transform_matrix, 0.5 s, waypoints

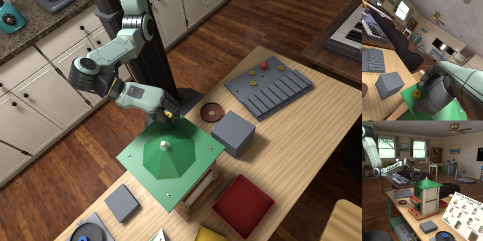R 430 -358 348, 24 9 -97, 90 35 26, 37, tips 21 27 149, 31 83 150, 8 84 150, -13 48 80. Base. Camera 770 -559 915, -43 31 -85, 78 60 -18
matrix: -0.365 0.899 0.241 0.430 0.931 0.353 0.092 -0.358 -0.002 0.258 -0.966 0.348; gripper: 0.037; thumb: 0.021 0.027 0.149; index: 0.031 0.083 0.150; middle: 0.008 0.084 0.150; ring: -0.013 0.048 0.080
base: 0.000 0.000 0.000

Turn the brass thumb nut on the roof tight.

matrix: -0.403 0.907 0.122 0.428 0.915 0.399 0.057 -0.354 0.003 0.134 -0.991 0.344; gripper: 0.012; thumb: 0.021 0.050 0.144; index: 0.030 0.073 0.148; middle: 0.008 0.073 0.147; ring: -0.013 0.048 0.077
